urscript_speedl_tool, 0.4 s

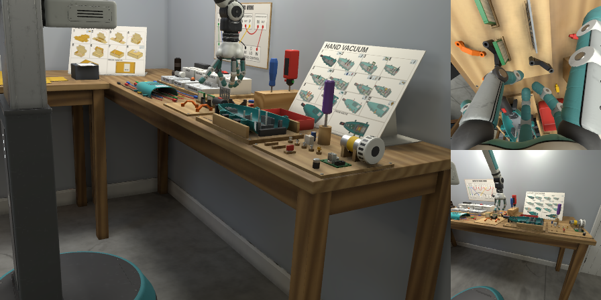R 22 226 1710, 0 100 0, 79 0 -62, 24, tips 0 -20 147, 112 -36 130, 12 16 147, -11 16 147, -112 -36 130. Base. Camera 1179, 1 27 96, 100 -4 0

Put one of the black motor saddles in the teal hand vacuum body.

speedl(in_tool([0.014, -0.004, 0.002, 0.00, 0.00, -1.39]), a=5)
rq_move(216)
set_thumb([0.000, 0.000, 0.000])
set_index([0.000, 0.000, 0.000])
set_middle([0.000, 0.000, 0.000])
set_ring([0.000, 0.000, 0.000])
set_little([0.000, 0.000, 0.000])
set_base([0.000, 0.000, 0.000])
